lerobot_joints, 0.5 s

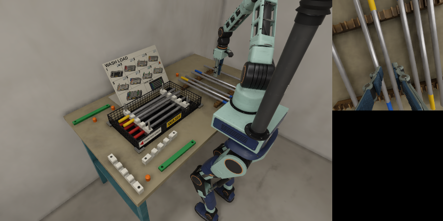R joints 59 40 21 102 -20 42 -29, 393 -346 108, 0 0 -100, -1 100 0, 27. Torso joints 397. Base. Camera -180 715 752, 55 -52 -65, -70 -71 -1
{"j1.pos": 59.3, "j2.pos": 40.1, "j3.pos": 20.6, "j4.pos": 101.5, "j5.pos": -19.7, "j6.pos": 42.1, "j7.pos": -29.0, "grip.pos": 20, "t1.pos": 397.4, "forward.pos": 0.0, "left.pos": 0.0, "turn_left.pos": 0.0}

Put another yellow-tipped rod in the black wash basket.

{"j1.pos": 57.6, "j2.pos": 44.5, "j3.pos": 18.4, "j4.pos": 101.8, "j5.pos": -21.3, "j6.pos": 37.2, "j7.pos": -27.6, "grip.pos": 20, "t1.pos": 397.4, "forward.pos": 0.0, "left.pos": 0.1, "turn_left.pos": 0.0}
